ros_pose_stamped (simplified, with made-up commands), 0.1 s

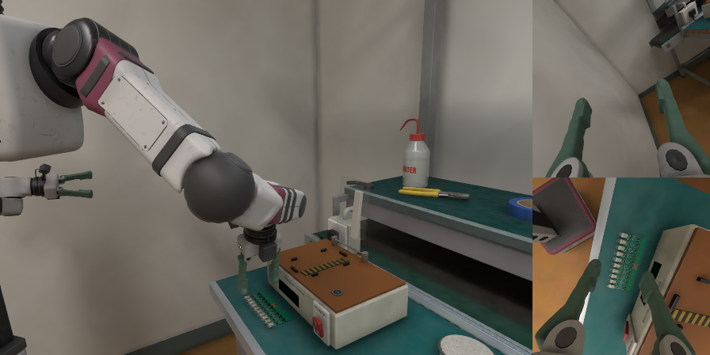R 255 -378 81, 16 14 -98, 73 -68 2, 62. L 466 305 233, 72 -69 -11, -67 -63 -40, 100. Camera -342 -609 458, 93 31 -22, 31 -95 -5
right_pose: {position: {x: 0.2546, y: -0.3776, z: 0.0810}, orientation: {x: -0.912, y: -0.396, z: -0.100, w: 0.034}}
right_gripper: {position: 0.0624}
left_pose: {position: {x: 0.4658, y: 0.3053, z: 0.2329}, orientation: {x: 0.618, y: -0.415, z: 0.658, w: 0.116}}
left_gripper: {position: 0.1000}

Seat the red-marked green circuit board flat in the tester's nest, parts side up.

right_pose: {position: {x: 0.2556, y: -0.3784, z: 0.0775}, orientation: {x: -0.913, y: -0.395, z: -0.100, w: 0.034}}
left_pose: {position: {x: 0.4659, y: 0.3050, z: 0.2329}, orientation: {x: 0.617, y: -0.415, z: 0.658, w: 0.116}}
